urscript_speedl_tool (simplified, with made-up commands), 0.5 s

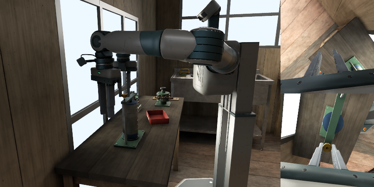R -82 240 1006, 0 100 0, 99 0 -12, 29. L -127 246 739, 0 100 0, -67 0 74, 40. Base. Camera 1323, 0 23 97, 100 1 0

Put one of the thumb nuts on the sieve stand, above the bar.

right: speedl(in_tool([-0.003, -0.001, 0.026, 0.00, 0.00, 0.00]), a=5)
right: rq_move(255)
left: speedl(in_tool([0.000, 0.000, 0.000, 0.00, 0.00, 0.00]), a=5)
left: rq_move(176)
set_base([0.000, 0.000, 0.000])
